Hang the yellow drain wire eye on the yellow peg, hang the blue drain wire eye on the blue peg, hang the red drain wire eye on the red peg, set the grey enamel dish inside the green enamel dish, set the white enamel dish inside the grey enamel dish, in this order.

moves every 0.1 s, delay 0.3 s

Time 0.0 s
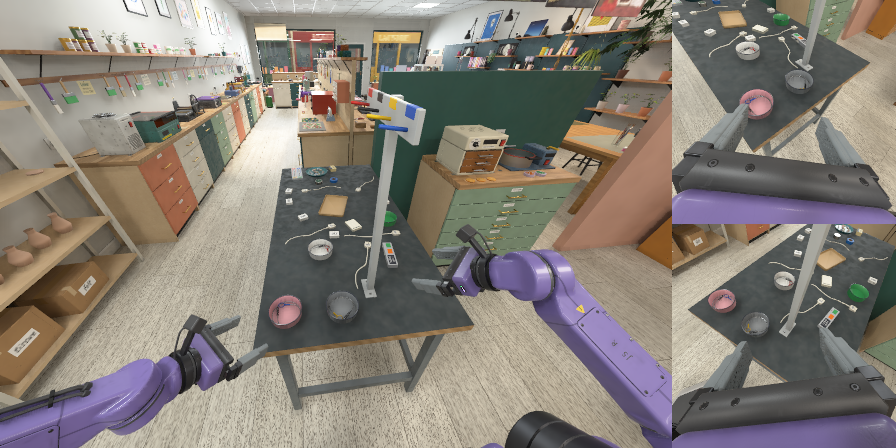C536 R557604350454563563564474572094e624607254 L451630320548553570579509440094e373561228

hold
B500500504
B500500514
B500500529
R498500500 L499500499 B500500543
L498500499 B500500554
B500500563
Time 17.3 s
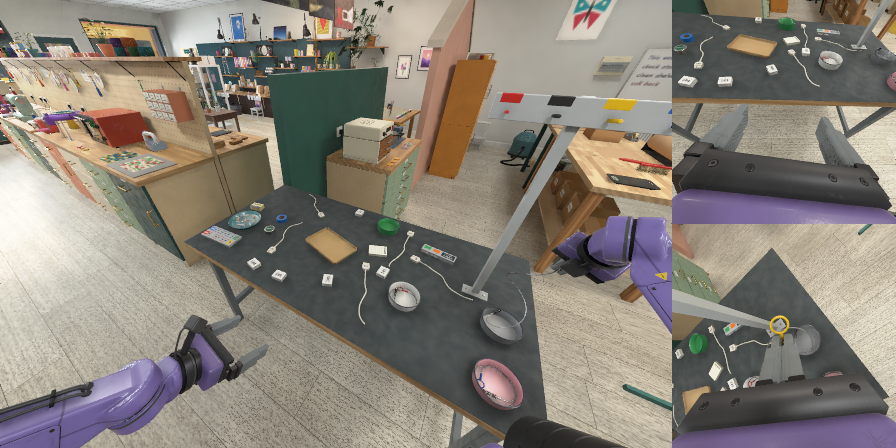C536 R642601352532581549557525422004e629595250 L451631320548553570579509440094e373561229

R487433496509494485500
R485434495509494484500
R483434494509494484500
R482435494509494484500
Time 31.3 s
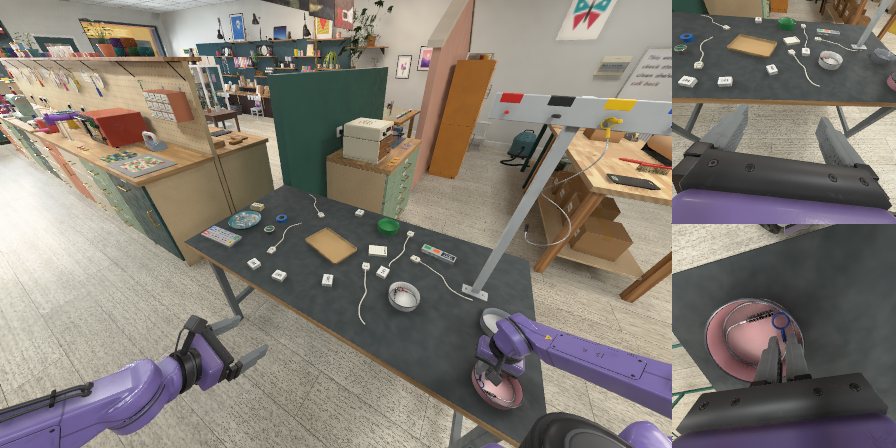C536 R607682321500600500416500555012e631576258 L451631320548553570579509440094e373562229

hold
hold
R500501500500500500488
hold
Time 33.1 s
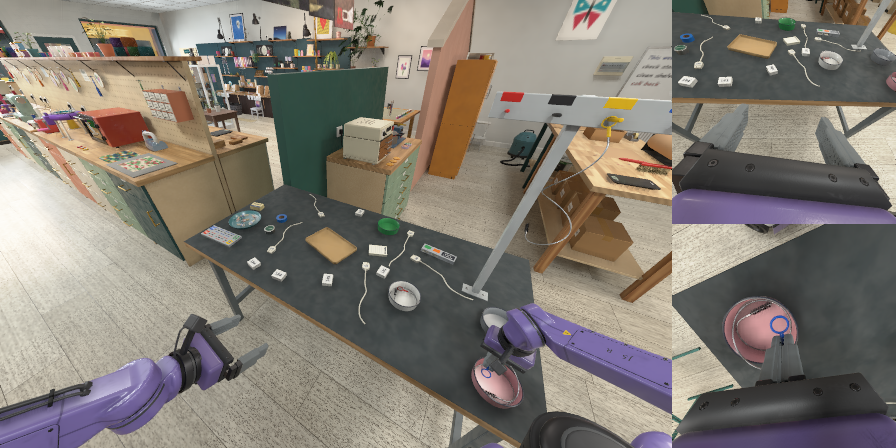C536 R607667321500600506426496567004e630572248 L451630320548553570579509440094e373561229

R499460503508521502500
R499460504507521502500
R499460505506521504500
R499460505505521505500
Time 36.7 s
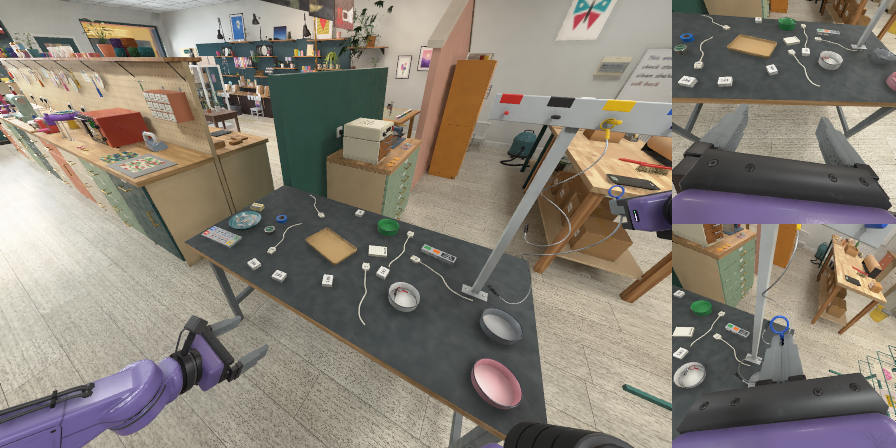C536 R636553346538546580590461480004e629586242 L451631320548553570579509440094e373562229

R523467506516513508500
R522469507516513508500
R521471507516513508500
R520473506515513508500
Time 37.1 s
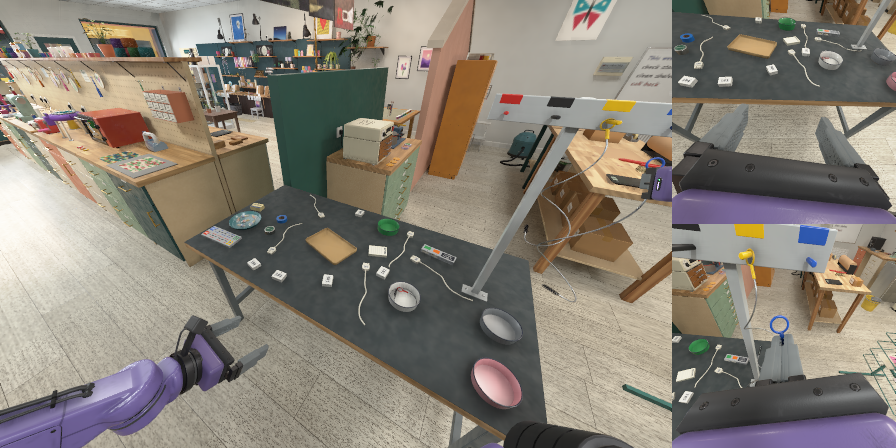C536 R645541348548534581588477458004e630585249 L451631320548553570579509440094e373562229

R513481503510509505500
R506491501
hold
hold
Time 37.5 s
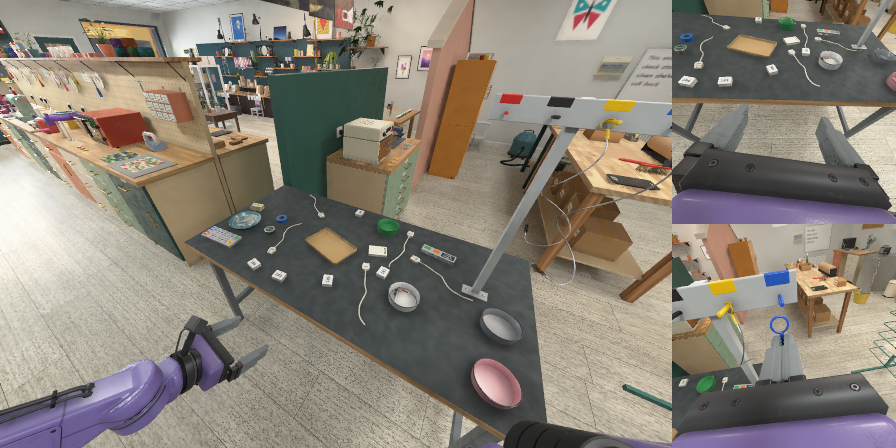C536 R653530351558525578581496442004e631582257 L451631320548553570579509440094e373562229

hold
hold
hold
hold
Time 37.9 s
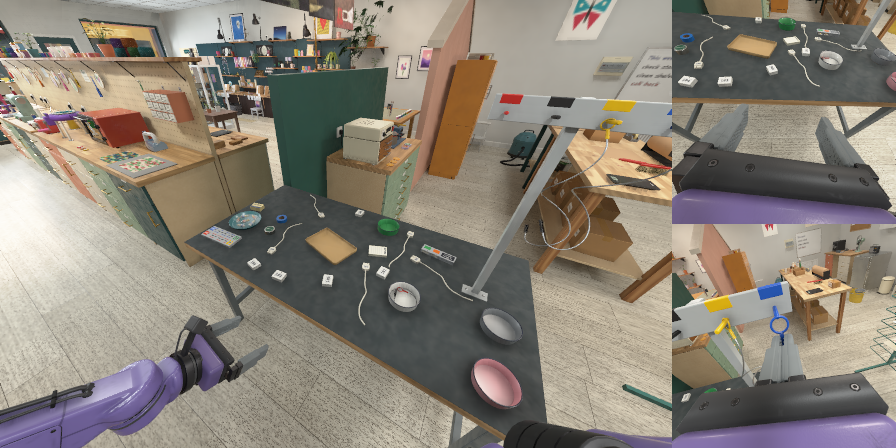C536 R654528351560523577579500438004e631582259 L451631320548553570579509440094e373562229

hold
hold
hold
hold
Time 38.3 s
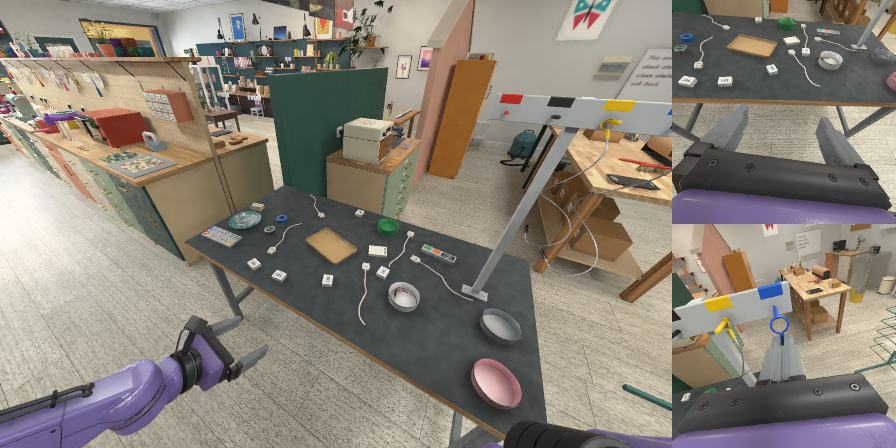C536 R654528351560523577579500438004e631582259 L451631320548553570579509440094e373562229

hold
hold
hold
hold
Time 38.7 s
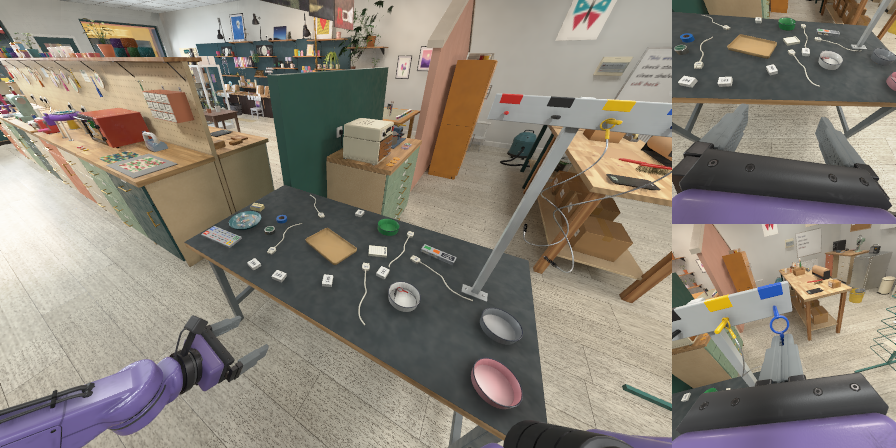C536 R654528351560523577579500438004e631582259 L451631320548553570579509440094e373562229

hold
hold
hold
hold
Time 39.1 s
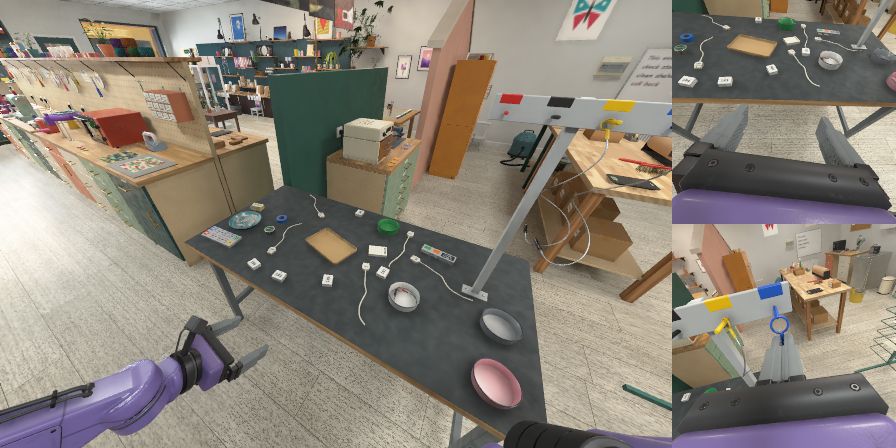C536 R654528351560523577579500438004e631582259 L451631320548553570579509440094e373562229

hold
R506503509
R511506519
R516509527
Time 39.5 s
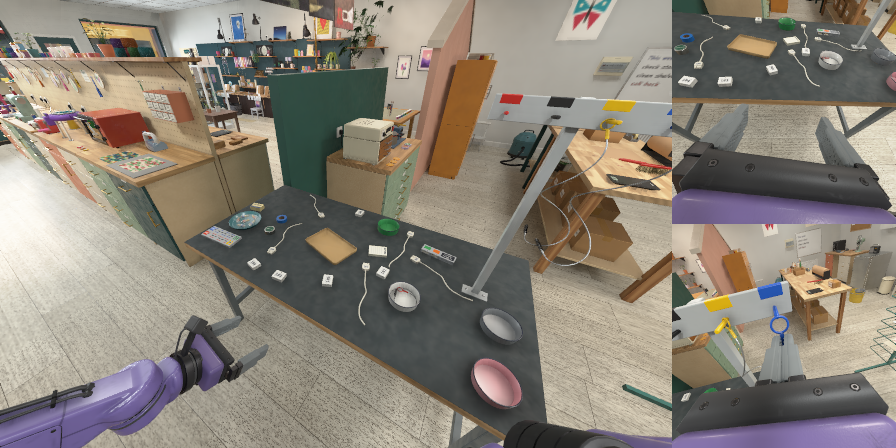C536 R654528351560523577579500438004e631582259 L451631320548553570579509440094e373562229

R516508529
R515507526
R513505522
R510503517
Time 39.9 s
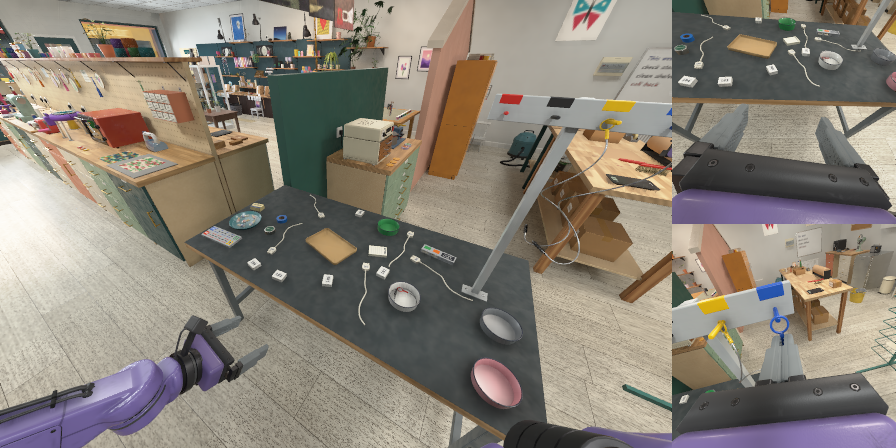C536 R658530357560523577579500438004e631581261 L451631320548553570579509440094e373562229

R508502513
R505501508
hold
hold
